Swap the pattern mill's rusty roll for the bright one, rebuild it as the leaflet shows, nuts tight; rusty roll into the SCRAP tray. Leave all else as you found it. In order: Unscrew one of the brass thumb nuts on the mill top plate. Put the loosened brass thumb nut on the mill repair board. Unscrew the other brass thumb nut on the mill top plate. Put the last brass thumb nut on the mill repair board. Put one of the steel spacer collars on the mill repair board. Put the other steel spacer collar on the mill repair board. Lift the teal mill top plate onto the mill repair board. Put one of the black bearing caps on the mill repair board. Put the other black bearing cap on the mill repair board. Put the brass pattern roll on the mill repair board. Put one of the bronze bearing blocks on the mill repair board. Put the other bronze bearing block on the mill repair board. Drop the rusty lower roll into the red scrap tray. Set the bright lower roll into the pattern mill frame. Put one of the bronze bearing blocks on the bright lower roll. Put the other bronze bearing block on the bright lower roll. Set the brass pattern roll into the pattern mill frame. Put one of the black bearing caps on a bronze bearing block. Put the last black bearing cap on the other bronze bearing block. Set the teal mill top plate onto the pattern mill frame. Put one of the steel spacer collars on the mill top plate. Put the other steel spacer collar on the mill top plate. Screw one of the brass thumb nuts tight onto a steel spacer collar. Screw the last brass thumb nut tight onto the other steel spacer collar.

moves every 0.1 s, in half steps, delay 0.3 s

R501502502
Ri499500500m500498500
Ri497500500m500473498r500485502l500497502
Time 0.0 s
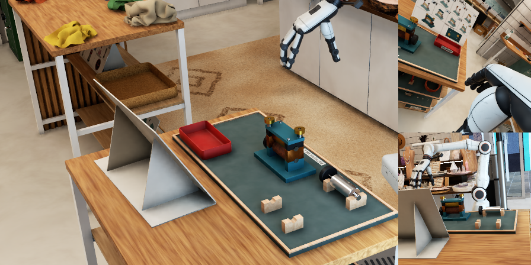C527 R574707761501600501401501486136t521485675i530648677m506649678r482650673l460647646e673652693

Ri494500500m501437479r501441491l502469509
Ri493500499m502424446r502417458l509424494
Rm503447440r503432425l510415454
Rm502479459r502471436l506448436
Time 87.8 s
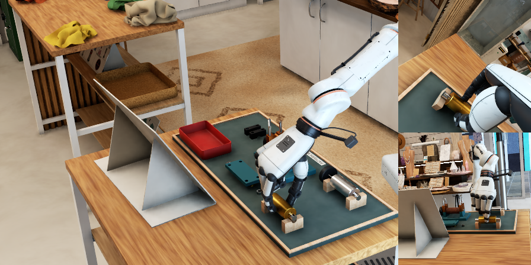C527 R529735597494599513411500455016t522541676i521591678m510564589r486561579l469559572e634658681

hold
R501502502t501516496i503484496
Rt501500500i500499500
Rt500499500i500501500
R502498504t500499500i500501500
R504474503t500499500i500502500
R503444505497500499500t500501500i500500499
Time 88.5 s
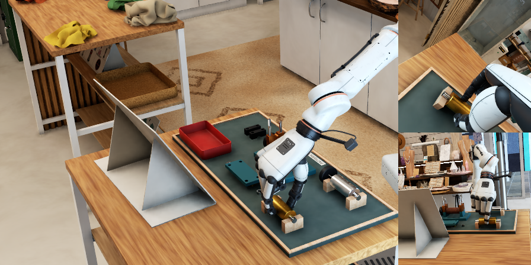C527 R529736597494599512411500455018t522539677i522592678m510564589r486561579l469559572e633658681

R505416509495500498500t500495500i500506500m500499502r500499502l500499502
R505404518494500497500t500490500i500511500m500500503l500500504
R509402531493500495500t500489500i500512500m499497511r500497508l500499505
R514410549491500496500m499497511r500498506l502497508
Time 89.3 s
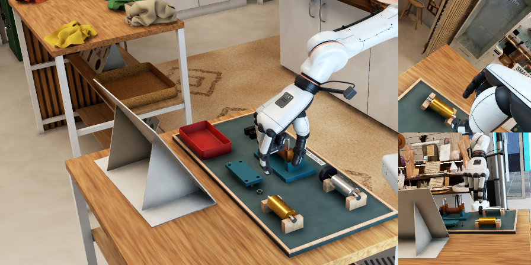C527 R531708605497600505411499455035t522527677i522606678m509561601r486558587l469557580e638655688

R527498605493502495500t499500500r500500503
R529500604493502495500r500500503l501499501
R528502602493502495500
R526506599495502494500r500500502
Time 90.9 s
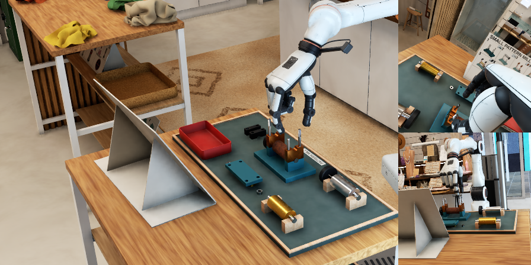C527 R544709651505599491410500457037t521526677i522606678m509562605r486557594l470555585e667650710

R502534504
R502516504t500505500i500496500
Rt500499500i500496500
hold
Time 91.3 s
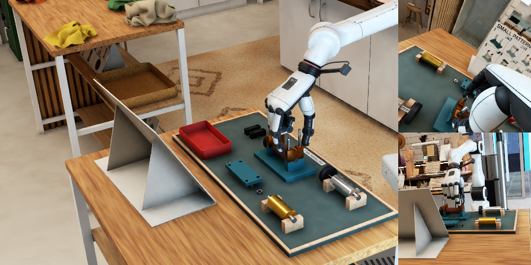C527 R544723651505599491410501457031t521530677i522604678m509562605r486557594l470555585e666650710

Rt500504499
Rt501513498i501491498m500500497r500500497l500501497
Rt501520496i501483496m500500495r500500496l501500496
Rt502520496i502482496r500500496l501501496
Rt501520496i502481496m500500495r500500496l501501496
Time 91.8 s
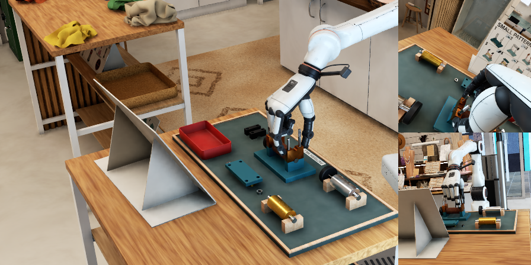C527 R544724651505599491409500458029t521531676i522601678m509562605r486557594l470555585e666650710

R501500502m500500496r500500496l501501496
Rm500500496r500501496
Rm500500496r500501496l500501497
R500500500m500500496r500501496l500501497
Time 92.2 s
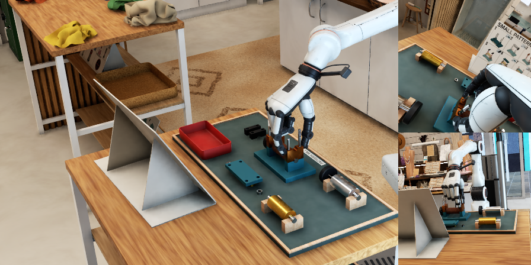C527 R544724651505599491409500458027t521533676i522600678m509562598r486557588l470556579e666650710

Rm500500496r500501496l500501497
Rm500501496r499501497l500501497
hold
Rm500502498r499502498l500501499
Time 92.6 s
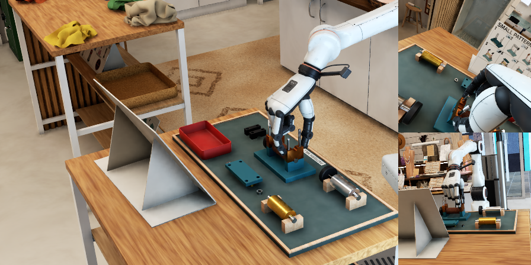C527 R544724651505599491409500458027t521532677i522600678m509562593r486558583l470558575e666650710

R501486502
R501464502
R503444501
R503434501
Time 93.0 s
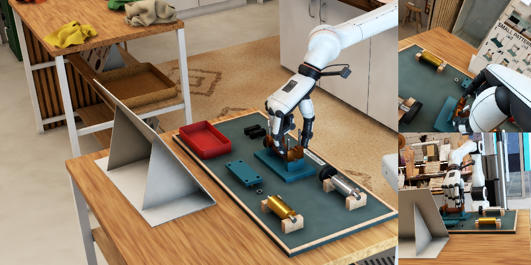C527 R544724651505599491409501458028t521532677i522600678m509564589r486560580l469559573e666650710

R501432502
R501432502
R500432509
R498430517
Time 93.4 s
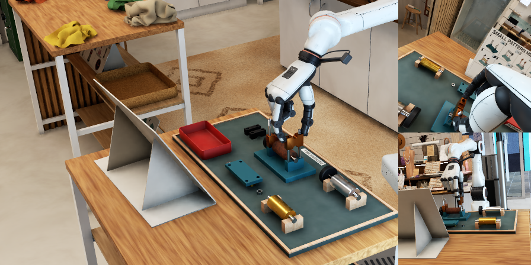C527 R544712651505599491409500458028t521532677i521600678m509564589r485560580l469559572e667650710

R490440541
R478466575
R471488596
R468498602
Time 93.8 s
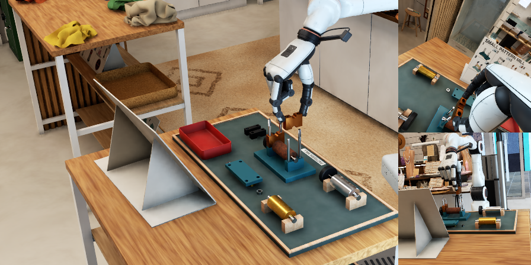C527 R543698653504599491409500458028t521532677i522600678m509564589r485560580l469559572e666650710

R469498602
R468500600
R469512597
R473534591
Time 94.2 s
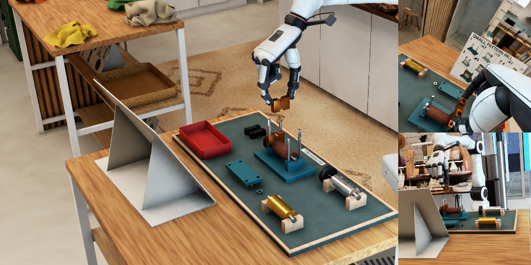C527 R536695673505599490409500458028t521533677i522600678m509564589r485560580l469559572e664650708

R477558577
R483580558
R489594540503500501500
R493600526
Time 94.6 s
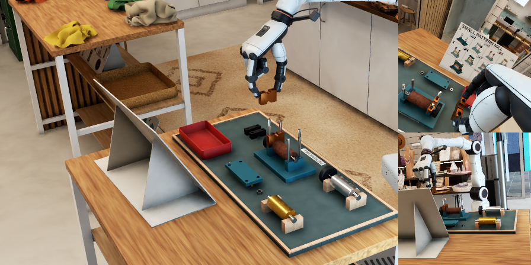C527 R529700693505599490409500458028t521532677i522600678m509564589r485560580l469559572e657650708

R497598515
R498596510
R501580506
R502554504
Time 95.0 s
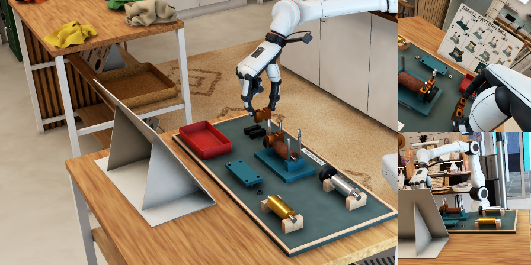C527 R527720701505599491410501457028t521533677i522600678m509564589r485560580l469559572e653650709

R503528501
R504512498
hold
hold
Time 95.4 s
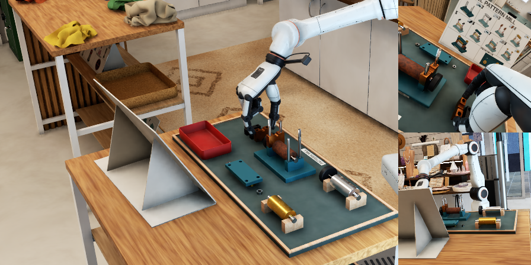C527 R526735702505599491410501457028t521533677i522600678m509564589r485560580l469559572e651650710

hold
Rt501510498i501491498
R501500502t501500500i500499500
Rt500499500i500501500
R501496502t500499500i500501500
R503474501t500499500i500502500
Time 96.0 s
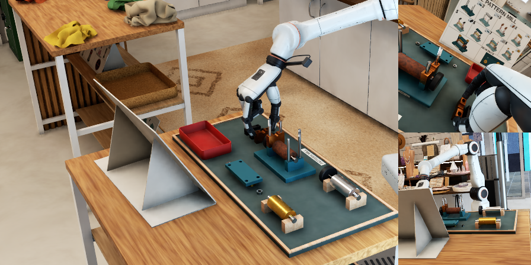C527 R527736702505599491410501457028t521532677i521600678m509564589r485560580l469559572e651650710

R503448501t500498500i500503500
R504424498500498500500t500496500i500503500m500499502r500499502l500499502
R505410493m500499508r501496504l500500504
R508408480t501498500i500501500m500499508r500498508l500498504
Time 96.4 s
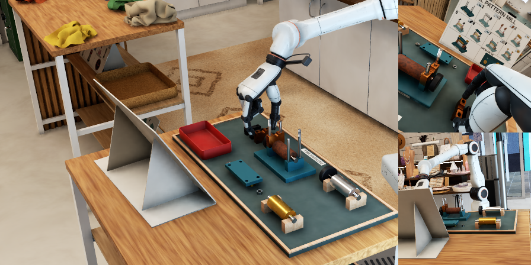C527 R527733702505599491410501457032t521530677i521602678m509564589r485560580l469559572e651650709

R510410468i500501500m500500509r500499506l502496505
R514426448m500499508r500500504l501497505
R518444430m500499507r500500503l501500503
R521468415m500500503r500500503l501500503
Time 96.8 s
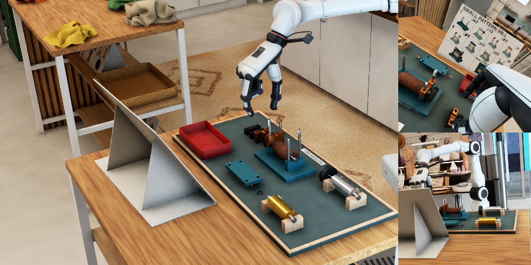C527 R527715699505600491410500457036t521527677i521605678m509563596r486557585l469558576e654650709

R523490414498500501500m500500502r500500503
R519512432r500500503l500500503
R511520456r500500503l500500502
R505516479l500500502
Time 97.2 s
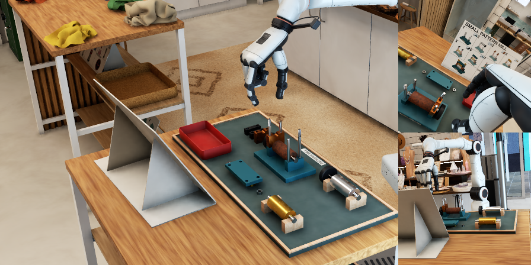C527 R531702685505600492410501457036t521527677i521606678m509562604r486557590l470556581e658650708

hold
R504502503
hold
R502506504
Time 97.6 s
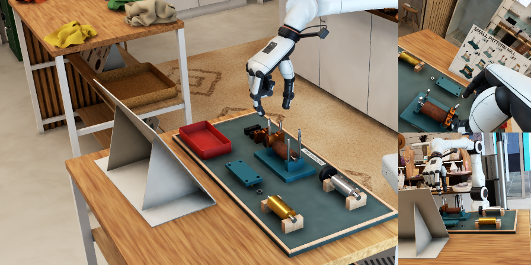C527 R533705673505600492410501457036t521526677i521606678m509562605r486557594l470555584e661650708

R502532504
R502560504
R502578504
R502578504t500503500i500498500
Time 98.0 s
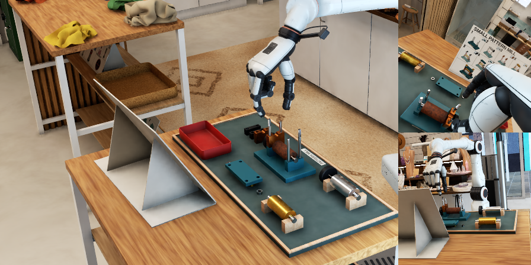C527 R533705673504599491410500457036t521526677i521606678m509562605r486557594l470555585e661650708

R502560504498502501500t500506500i500495500
R504532503
R504512503t499500500i500495500
Rt500499500i500495500
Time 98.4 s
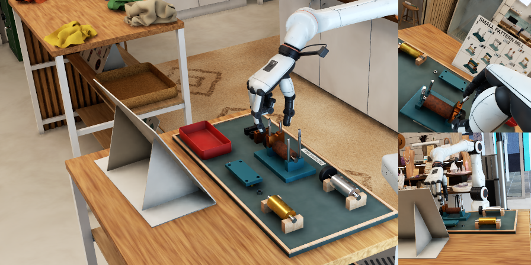C527 R533720673505599491410501457035t522527677i521606678m509562605r486557594l470555585e661650708

Rt500501500i499500500
Rt501509499i501494499m500500498r500500498l501501499
Rt501517497i501487497m500499495r500500496l501501496
Rt501522495i502481495r500500496
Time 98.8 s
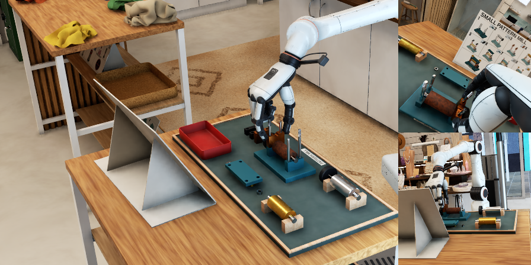C527 R533724673504599490409500458031t521529677i521601678m509562605r486557594l470555585e661650708

R501502502m500500495r500500496l501501496
Ri503481496m500500495r500500496l501501496
Rr500500496
R501500502m500500496r500501496l500500497
R501482502m500500496r500501496l500500497
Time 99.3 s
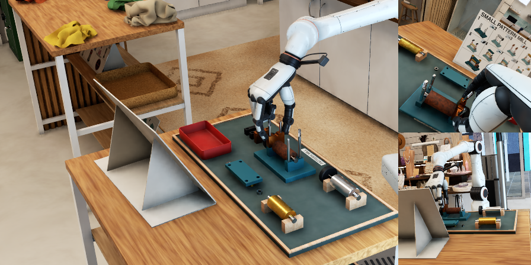C527 R533724673504599490409500458027t521532676i521599678m509561600r486557589l470556580e661650708

R503456501
R504436503t502521496m500501496r499501496l500501497
R504430503
R501430502
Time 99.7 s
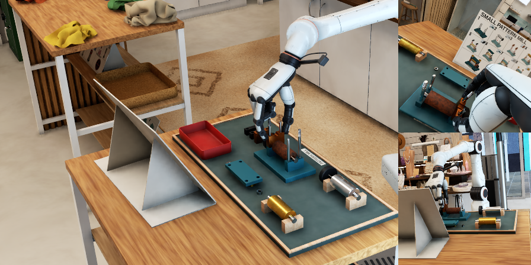C527 R533723673505599490409500458027t521532676i522599678m509561594r486558584l470557576e661650708

R501430502i502480495m500502498r500502499l500501499
R499432516
R498434535
R493464565r499502499
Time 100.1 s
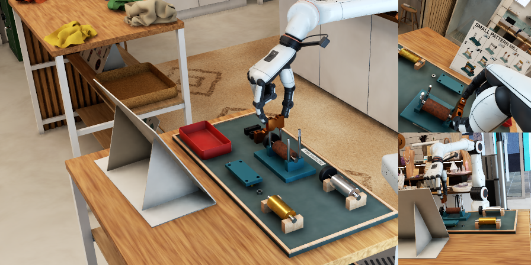C527 R533709673504599490409500458027t521533677i522600678m509562590r486558581l469558573e662650708

R490504584
R489550578
R495584555
R499604532
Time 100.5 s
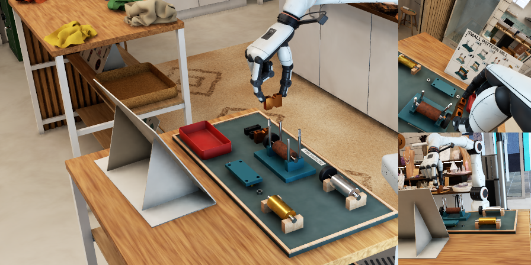C527 R532696681504599490409499458028t521533677i522600678m509564589r486560580l469559573e660650708

R498606519
R499606512
R501600506
R502580504
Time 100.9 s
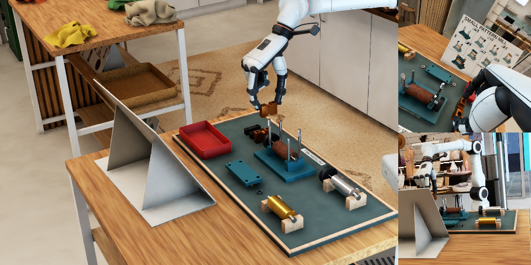C527 R531712693505599490410500457028t521533677i522600678m509564589r485561579l469559572e658650708

R501552502
R503524501
hold
R503502501
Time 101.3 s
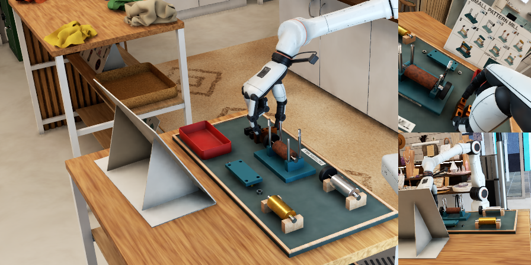C527 R530733694505599490410500457028t521533677i522600678m509564589r485561579l469559572e656650708

hold
Rt502517496i502483496
Rt501507499i501493499
R501502502500498500500t500499500i500501500
Rt500499500i500501500
